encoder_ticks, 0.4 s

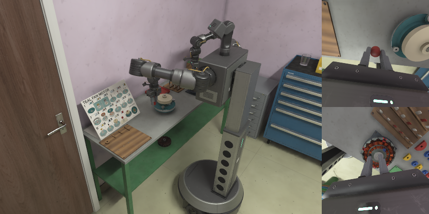R joints 107 53 -119 118 -72 3 -75, 448 -368 185, 0 1 -100, 73 -68 -1, 19. L joints 98 22 -114 109 -68 0 -13, 476 168 140, 0 0 -100, -14 -99 0, 27. Torso joints 804. Base. Camera -483 1387 1121, 49 -67 -55, -81 -59 0
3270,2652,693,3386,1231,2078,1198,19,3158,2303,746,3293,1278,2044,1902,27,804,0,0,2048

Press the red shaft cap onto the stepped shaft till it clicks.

3270,2653,693,3385,1231,2078,1197,19,3179,2151,790,3201,1256,2109,1836,17,804,0,0,2048
